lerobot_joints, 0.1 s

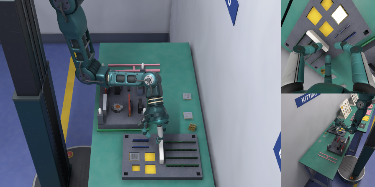R joints 16 2 100 -43 -76 -122, 399 -193 95, 1 -17 -99, -27 95 -16, 40, tips 0 -27 151, 25 14 152, -25 15 151. Torso joints 817. Base. Camera 317 -1189 1351, 1 70 -71, 100 0 1
{"j1.pos": 16.4, "j2.pos": 1.9, "j3.pos": 100.1, "j4.pos": -42.6, "j5.pos": -76.3, "j6.pos": -122.1, "grip.pos": 27, "thumb_x.pos": 0.0, "thumb_y.pos": -27.3, "thumb_z.pos": 151.4, "index_x.pos": 24.9, "index_y.pos": 14.4, "index_z.pos": 151.6, "middle_x.pos": -25.2, "middle_y.pos": 14.5, "middle_z.pos": 151.5, "t1.pos": 816.5, "forward.pos": 0.0, "left.pos": 0.0, "turn_left.pos": 0.0}

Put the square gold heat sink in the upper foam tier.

{"j1.pos": 11.8, "j2.pos": 6.8, "j3.pos": 95.4, "j4.pos": -39.7, "j5.pos": -76.6, "j6.pos": -123.6, "grip.pos": 29, "thumb_x.pos": 0.0, "thumb_y.pos": -30.3, "thumb_z.pos": 152.1, "index_x.pos": 25.5, "index_y.pos": 15.3, "index_z.pos": 152.5, "middle_x.pos": -25.9, "middle_y.pos": 14.6, "middle_z.pos": 152.3, "t1.pos": 816.6, "forward.pos": -0.1, "left.pos": 0.0, "turn_left.pos": 0.0}
